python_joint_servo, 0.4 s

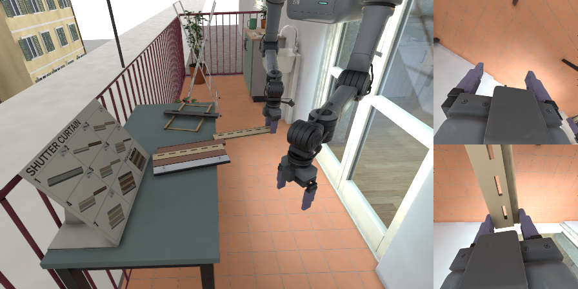R joints -13 19 -54 101 1 -81 71, 175 -56 15, -2 -4 -100, -28 -96 5, 55. L joints 12 5 21 77 -12 -90 -9, 479 401 90, 0 0 -100, 0 -100 0, 94. Torso joints 630. Base. Camera 947 777 639, -41 -74 -54, -87 50 -3
right.servo_j([-0.231, 0.333, -0.936, 1.765, 0.023, -1.409, 1.241])
right.gripper.move(0.055)
left.servo_j([0.211, 0.082, 0.366, 1.346, -0.214, -1.572, -0.160])
left.gripper.move(0.094)
torso.move(0.630)
base.move(0.000, 0.000, 0.000)

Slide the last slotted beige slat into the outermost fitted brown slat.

right.servo_j([-0.250, 0.215, -0.649, 1.709, -0.116, -1.399, 1.082])
right.gripper.move(0.045)
